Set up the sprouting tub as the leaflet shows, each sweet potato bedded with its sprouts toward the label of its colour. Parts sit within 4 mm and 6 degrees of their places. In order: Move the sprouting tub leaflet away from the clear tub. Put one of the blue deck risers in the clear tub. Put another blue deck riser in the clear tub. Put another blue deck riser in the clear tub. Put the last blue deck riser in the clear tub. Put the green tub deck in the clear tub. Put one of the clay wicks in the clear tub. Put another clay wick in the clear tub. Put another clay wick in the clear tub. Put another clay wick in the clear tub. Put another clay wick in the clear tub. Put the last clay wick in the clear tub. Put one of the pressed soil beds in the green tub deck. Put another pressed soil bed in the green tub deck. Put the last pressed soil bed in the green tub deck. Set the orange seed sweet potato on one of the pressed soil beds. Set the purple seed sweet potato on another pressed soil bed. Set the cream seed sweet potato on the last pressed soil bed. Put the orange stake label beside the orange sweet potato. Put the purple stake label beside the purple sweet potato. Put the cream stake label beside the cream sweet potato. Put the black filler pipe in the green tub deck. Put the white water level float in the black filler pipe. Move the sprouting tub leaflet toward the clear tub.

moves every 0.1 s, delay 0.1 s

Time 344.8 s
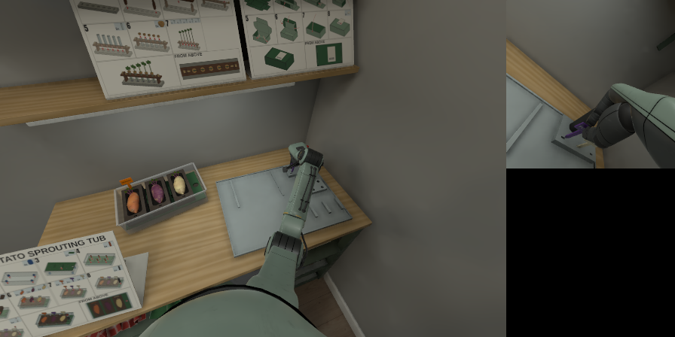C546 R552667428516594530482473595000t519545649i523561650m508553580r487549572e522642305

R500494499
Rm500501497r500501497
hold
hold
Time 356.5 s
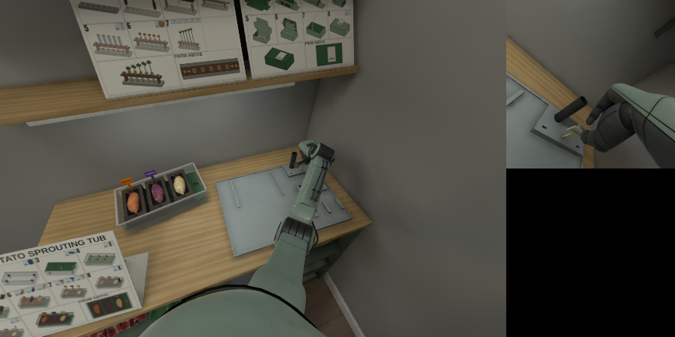C546 R565668433518594528482475595004t520539648i521573650m508552589r487549580e529633312

hold
hold
hold
hold
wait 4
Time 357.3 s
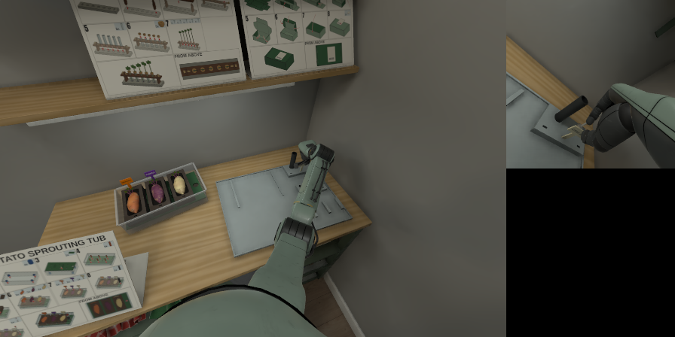C546 R565669433518594528482475595004t520539648i521573650m508552589r487549580e529633311

R500507499501499501500
R500514499502499502500
R500515499502499502500
R499511500
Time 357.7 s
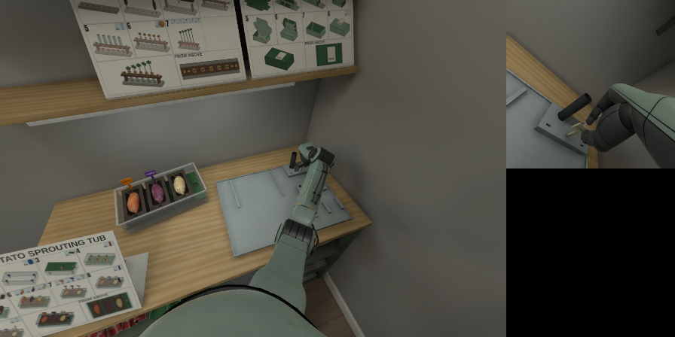C546 R565673433516594530482473595004t520539648i521573650m508552589r487549580e529634311

R499506500
hold
hold
R500500500t500503500i500497500
Rt500504500i500496500
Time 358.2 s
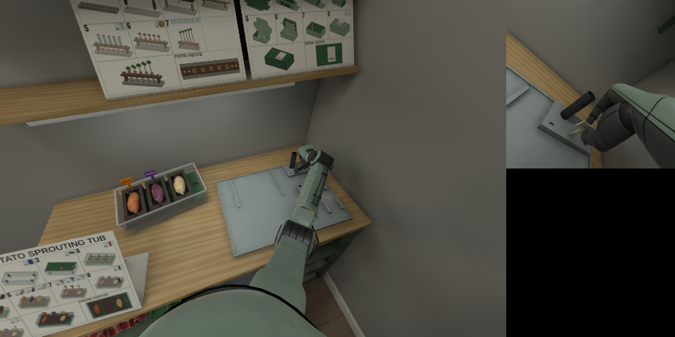C546 R564675433516594530482473594004t520539648i521573650m508552589r487549580e529634310

Rt500504500i501495500
Rt500504500i501495500
Rt500504500i501495500
Rt500504500i500495500
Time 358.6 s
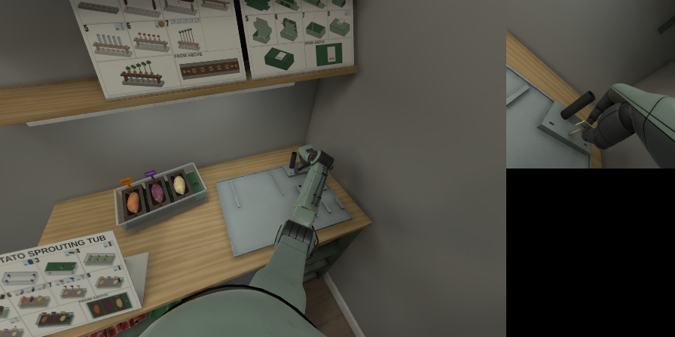C546 R564675433516594530482473594000t520544649i522568650m508552589r487549580e529634310

Rt500504500
Rt500501499i500497499
Rt500505498i501494497m500500498r500500498
Rt501509497i502490496m500500496r500500496
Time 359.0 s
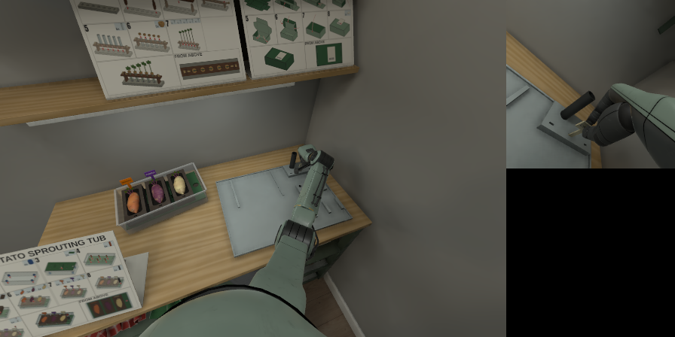C546 R564675433516594530482472594000t520546649i522565651m508552589r487549580e529634310

R500499499
R500497499t501509497m500500496r500500497
R500495499m500500496r500500497
R500493499m500500496r500500497
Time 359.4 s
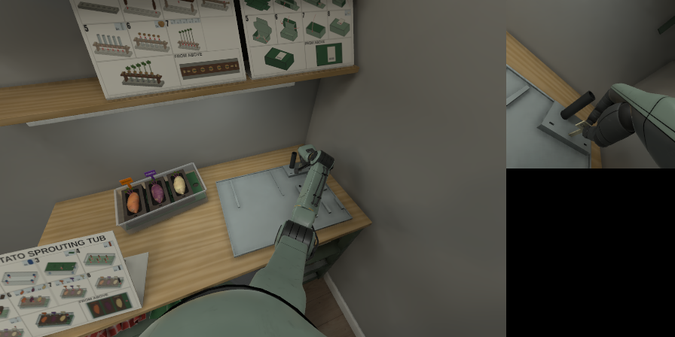C546 R564675433516594530482473594000t520547648i522564650m508552585r487549576e529634310

R501491499m500500496r500500497
R501489499m500500496r500501497
R500488499
R500489498m500501497r500501497
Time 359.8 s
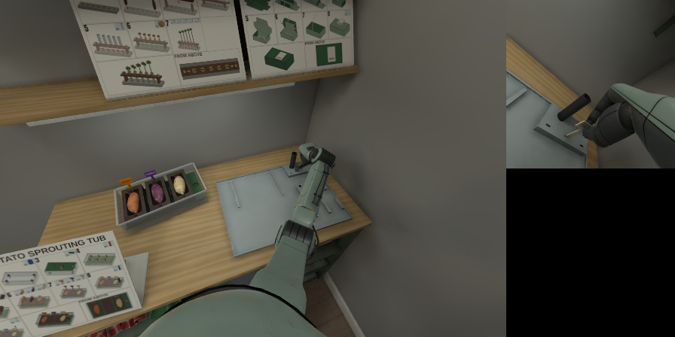C546 R565671432516594531482472594000t520547648i522564650m508552579r487549571e529634310

R500489498
R500491499
R500493500m500501499r499501498
hold
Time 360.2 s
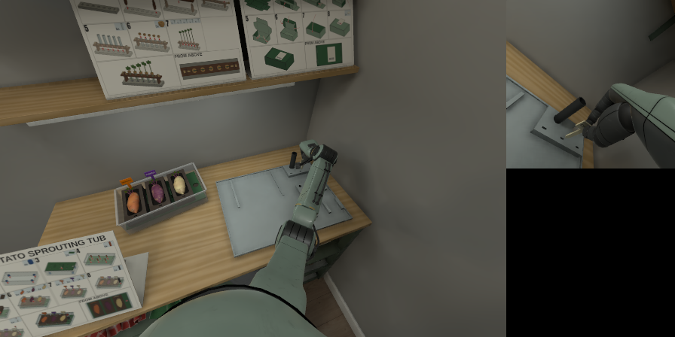C546 R565666432516594531482472594000t520547648i522564650m508553577r487550569e529634310

hold
hold
R490497497
R478495495
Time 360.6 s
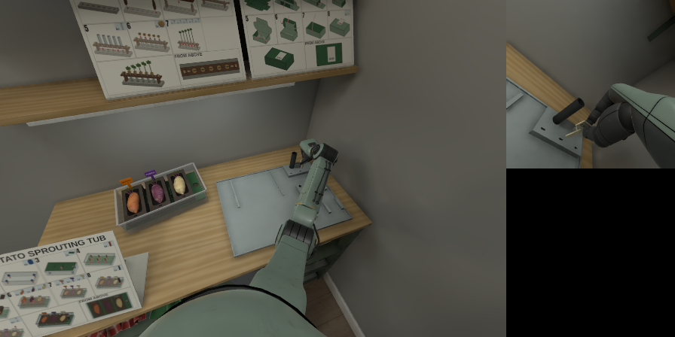C546 R565665432516594530482473594000t520547648i522564650m508554576r486551567e530634310

R465493494499499499500
R456491493
R450490495499498499500
R448491496
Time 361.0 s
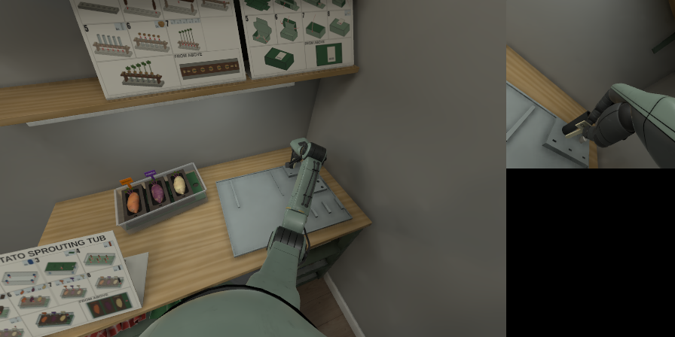C546 R551662429516594530480473594000t520547648i522564650m508554576r486551567e522640307

R447491496499498500500
R447491496498498500500
R447492496
R447492497499498500500
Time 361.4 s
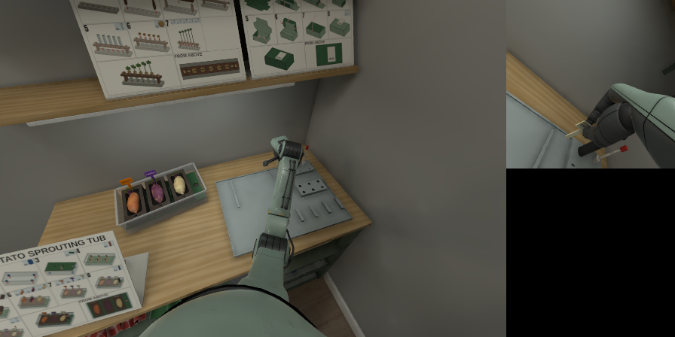C546 R527658427516594529478475594000t520547648i522564650m508554576r486551567e511644305

R447492497499498499500
R446492497499498499500
R446492497499498500500
R447492497499498500500
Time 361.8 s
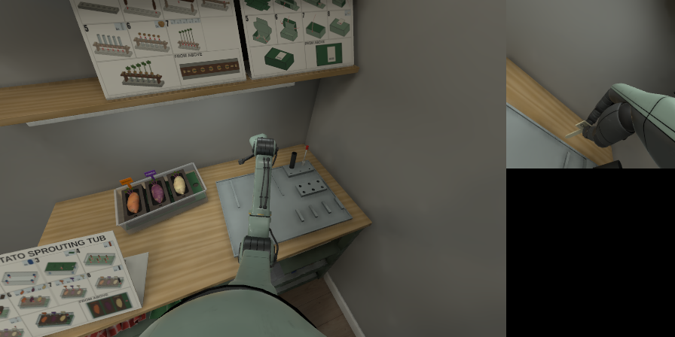C546 R503654425517594529475476594000t520547648i522564650m508554576r486551567e501646305

R447492497
R447493497499498500500
R447493497499498499500
R446493496499498499500
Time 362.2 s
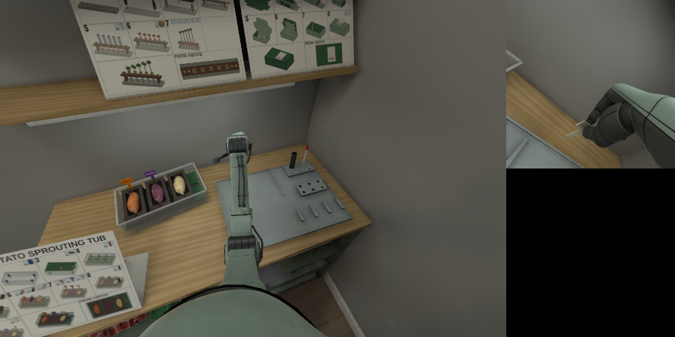C546 R480651424516595528473477593000t520547648i522564650m508554576r486551567e490645306

R446493496499498500500
R447493497499498500500
R447493497
R446494496500498500500
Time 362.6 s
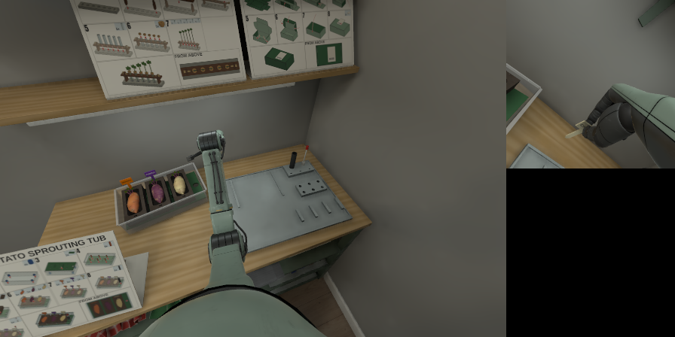C546 R456648422517595527470479593000t520547648i522564650m508554576r486551567e479642308

R446495496500498500500
R447496496500498499500
R447496495500498499500
R447498495500498500500
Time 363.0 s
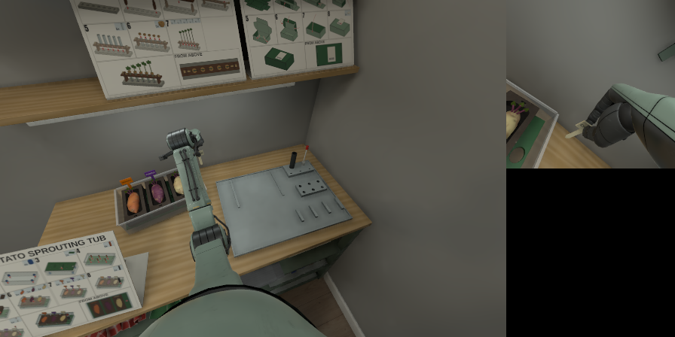C546 R432646420517595527467480592000t520547648i522564650m508554576r486551567e467637309

R447501495499498500500
R449503495498498500500
R459509496498499500500
R471514496498499500500
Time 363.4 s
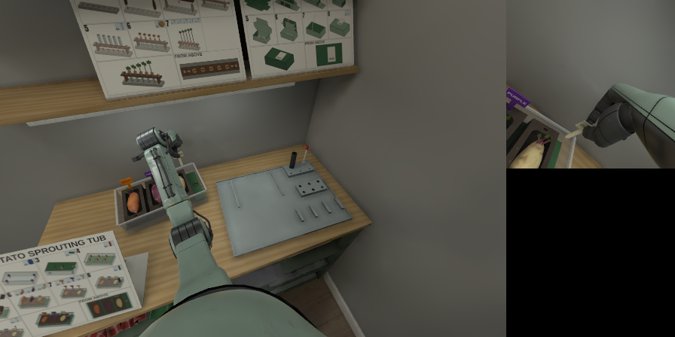C546 R408646418517595525465482592000t520547648i522564650m508554576r486551567e455630310

R486514497
R497511499
R500507500
R500504500
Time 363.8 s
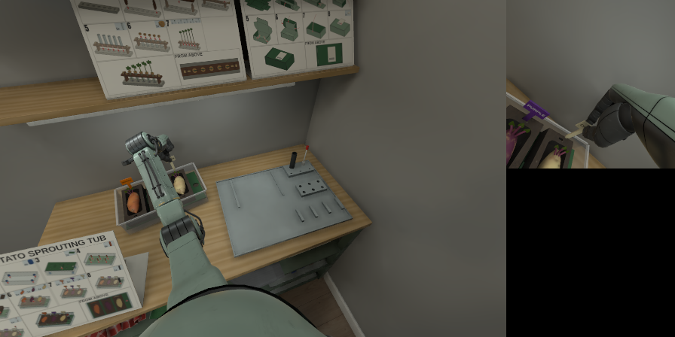C546 R400652416517596524464484592000t520547648i522564650m508554576r486551567e451628309

hold
hold
hold
R501500500
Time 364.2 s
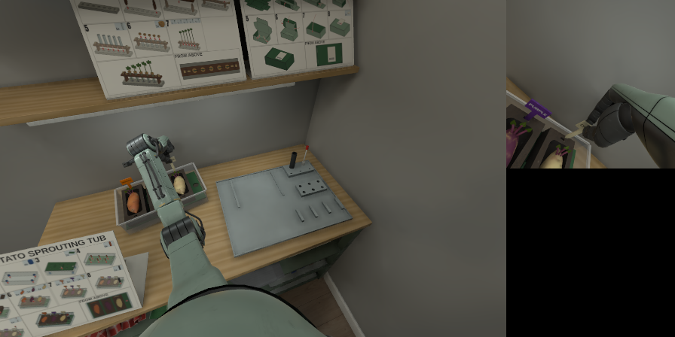C546 R400653417517596524464484592000t520547648i522564650m508554576r486551567e452628309

hold
hold
hold
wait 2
R500505500500500499500
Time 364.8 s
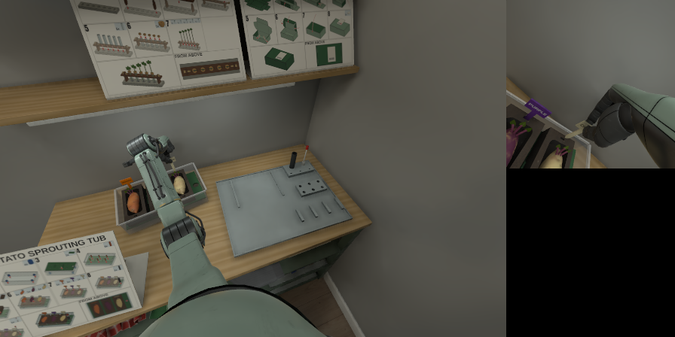C546 R400653417517596524464484592000t520547648i522564650m508554576r486551567e452628309

R499509500
R499510500
R500508500
R501505500
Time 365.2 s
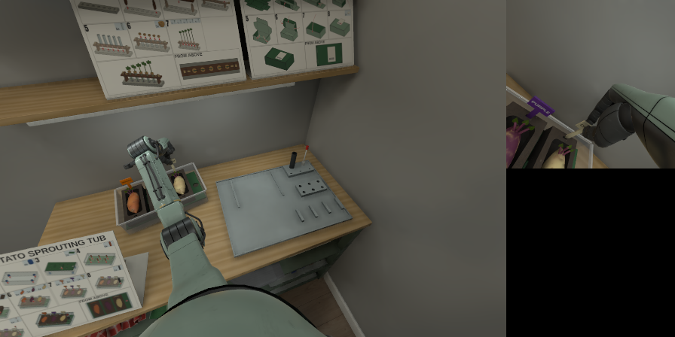C546 R400656417518595524464484592000t520547648i522564650m508554576r486551567e452629308

hold
R500500500
hold
R500501500
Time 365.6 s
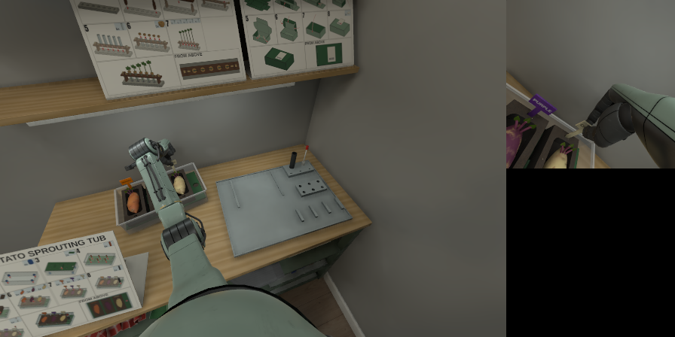C546 R400658417518595524464484592000t520547648i522564650m508554576r486551567e452629308

R500506499500500501500t502508498r500501500
R501511499
R501512499501499501500
R500509499t501506498i501493498
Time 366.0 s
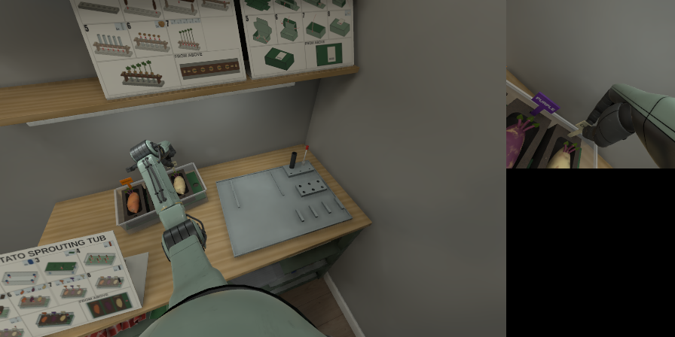C546 R400660416517596524464484592000t520547648i523564650m508554576r486552567e452630307

R500505499t500502499i500498499
Rt500499500i500500499
Ri500501500
Rt500499500
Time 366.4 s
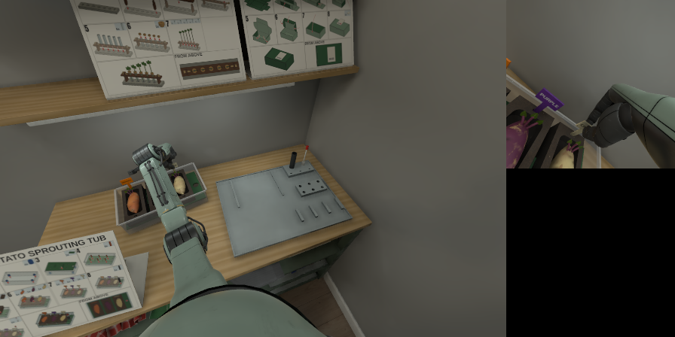C546 R400662416516596525463482591000t520546648i522565650m508554576r486552567e453632307

Rt500499500i500501500
Rt501497500i500503500
Rt500495500i499506500m500499503r500498504
Rm500499504r500499506
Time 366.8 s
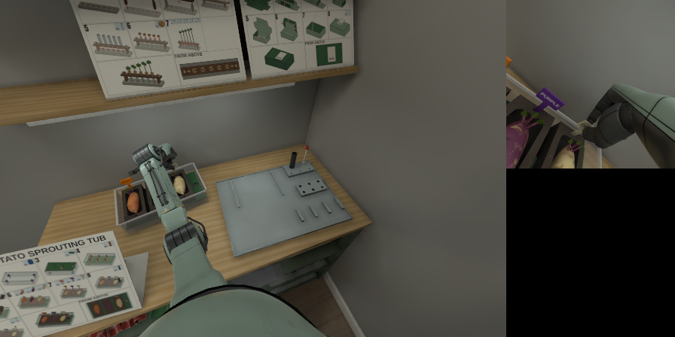C546 R400663416516596525463483591000t520544648i522567650m508554576r486552567e453632306

Rm500499509r500499506
R500498500m500500506r501499506
R500489500t500496500i499504500m500501505r501499505
R502479500t500492500i499507500m500500503r500498505
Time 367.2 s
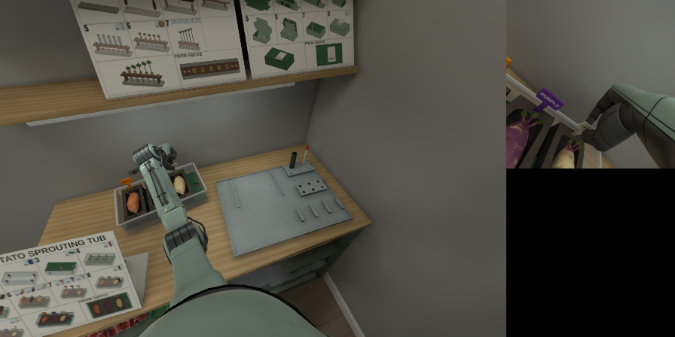C546 R400663416516596525463483591003t520540648i521572650m508553584r486550574e453632306

R512474502500503501500t500490500i499510500m500500503r500499503
R525474504499505502500t500490500i499510500m500500502
R539479506498507503500i499507500m500500502r500500501
R550486508498510503500
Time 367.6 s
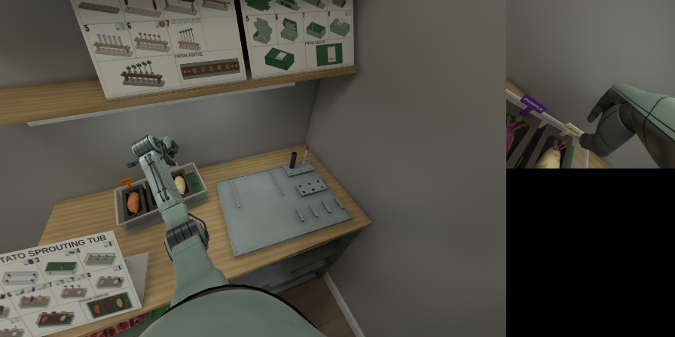C546 R406652417516596524467482593018t519530648i520582650m508553588r487548579e455631308

R554492509498511503500m500499501
R554495509498511503500
R553498508498510503500
R554500508498510503500
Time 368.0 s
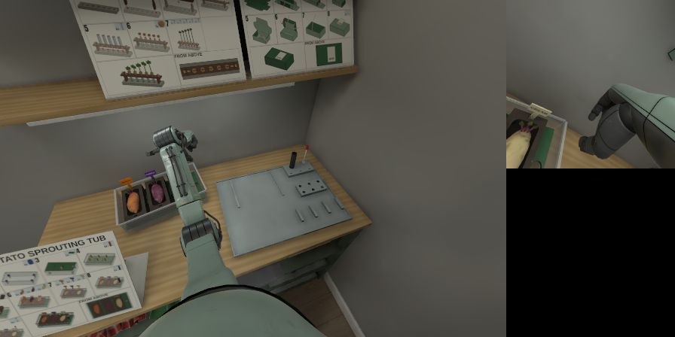C546 R428648421513597519483483597023t519527648i520585650m508553589r486548580e464633311

R554500508498511503500
R553500509499511503500
R554500509499511503500
R554500509499511503500
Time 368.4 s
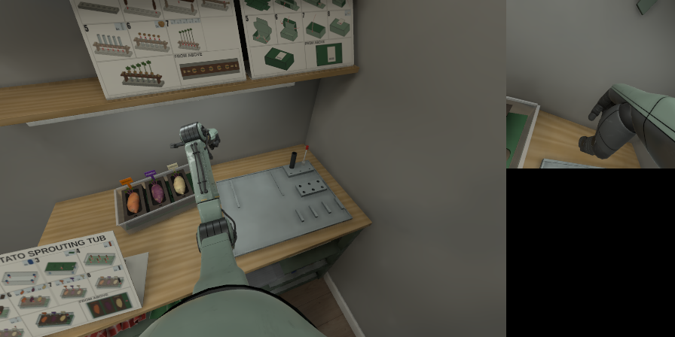C546 R452648424511598515500485599023t519527648i520585650m508552589r486548580e474635313

R553499509499511503500
R553500509499511503500
R554500509499511503500
R554500510499511503500
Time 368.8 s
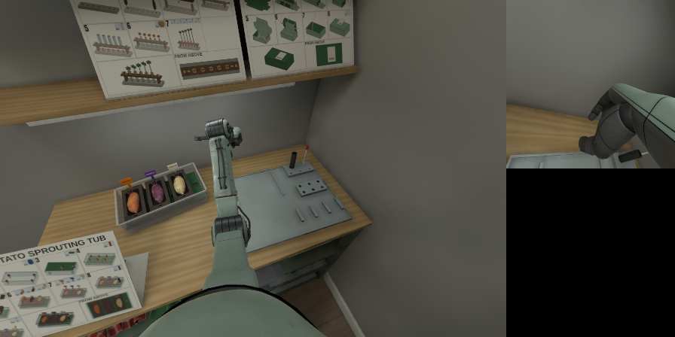C546 R476648428508599511517487598023t519527648i520585650m508552589r486548580e484634316

R553499510500511504500
R553500509500511504500
R553499509500511503500
R554500510500511503500
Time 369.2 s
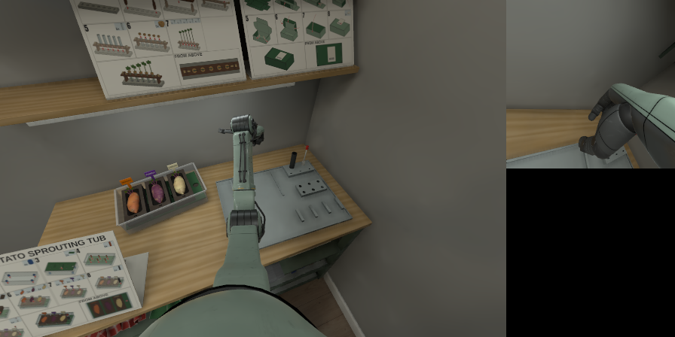C546 R500648433503600509534490593023t519527648i520585650m508552589r486548580e494631320

R554501510500511503500
R553501509500511503500
R553502509501511504500
R553504509501511504500
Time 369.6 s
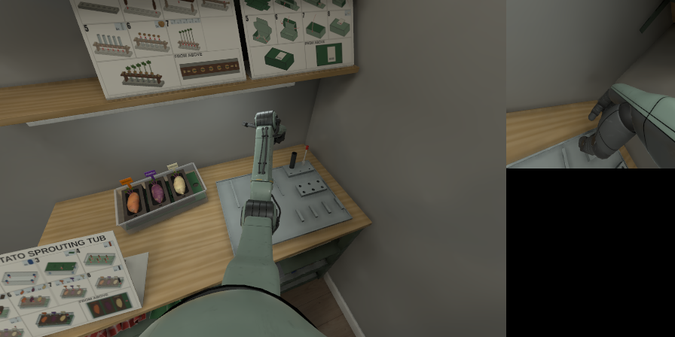C546 R524648437499600508550493586023t519527648i520585650m508552589r486548580e505625324

R551508509501511503500
R547513509502510502500
R537518507502508502500
R525521504501506501500
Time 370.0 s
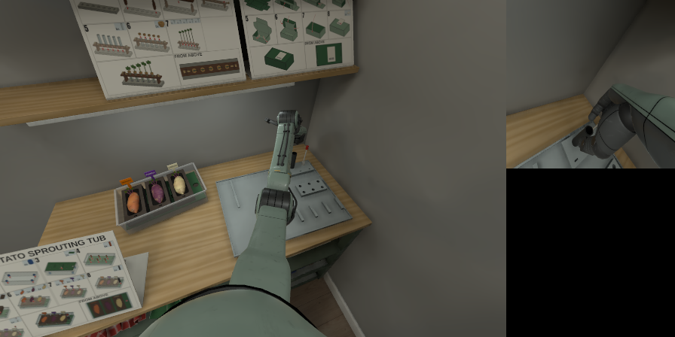C546 R546652442494599510564496577023t519527648i520585650m508552589r486548580e516617328

R512517502
R503513501
R499508500
R499504500
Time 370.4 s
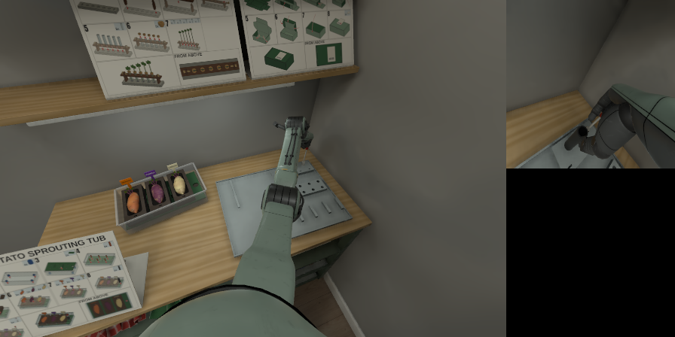C546 R554659443494599511568497574023t519527648i520585650m508552589r486548580e519614329

R499501500
hold
hold
hold
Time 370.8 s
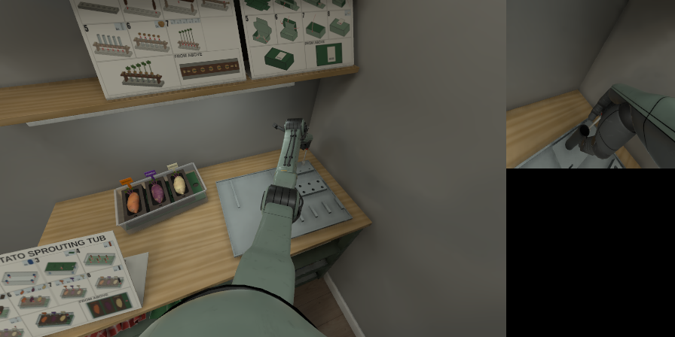C546 R553660443494599511568496574023t519527648i520585650m508552589r486548580e519615328

R500500500
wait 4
R500508501500500501500
R500515501
R500516501
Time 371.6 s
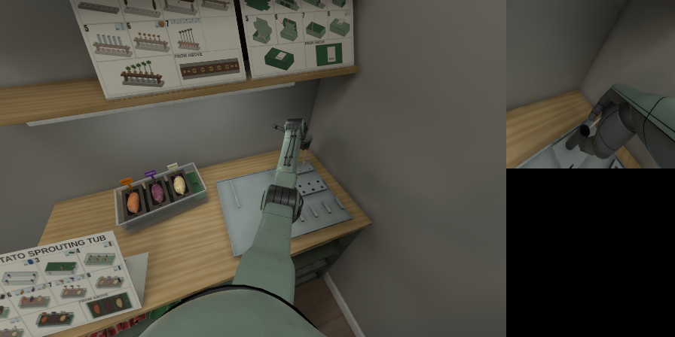C546 R553662443494599511568496574023t519527648i520585650m508552589r486548580e519615329

R499513500501500500500
R499507499
hold
hold
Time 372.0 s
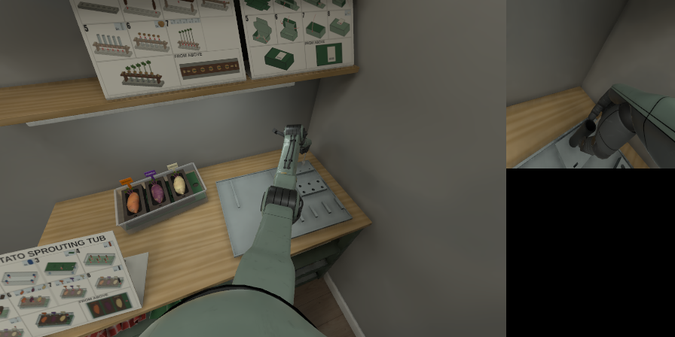C546 R553668443493599511568496574023t519527648i520585650m508552589r486548580e519616328

R500500500t500502500i500497500
Rt500505500i500494500
hold
Rt500504500i501494500
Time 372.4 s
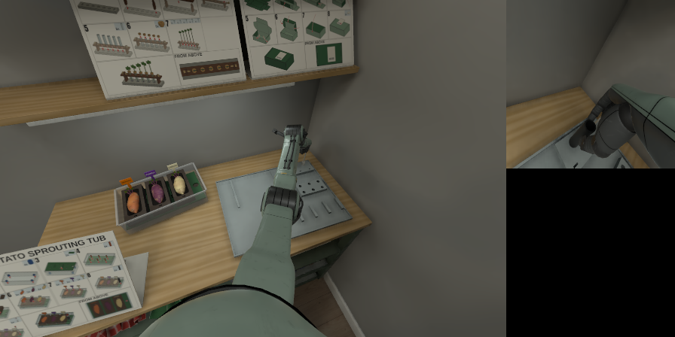C546 R553668443493599512568496574018t519530648i520582650m508552589r486548580e519616328

Rt500503500i501494500
Rt500503500i501494500
Rt500499500i500498499
Rt500504499i500495498r500500499
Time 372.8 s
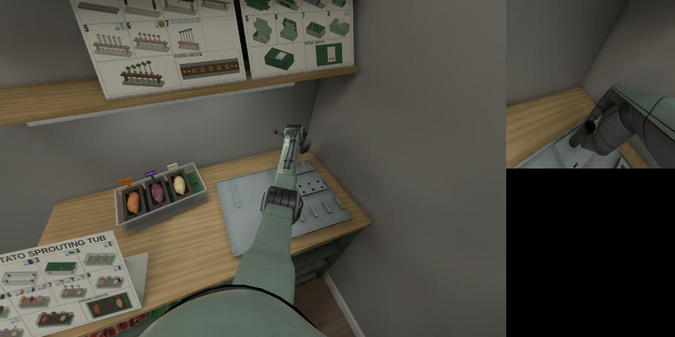C546 R553667443493599512568496574013t520532649i521576651m508552589r486548580e519616328

Rt501510498i501491497m500500496r500500496
R500500500t501514497i502488497
R500498500m500500496r500500496
R500489500i502488497m500500496r500500497
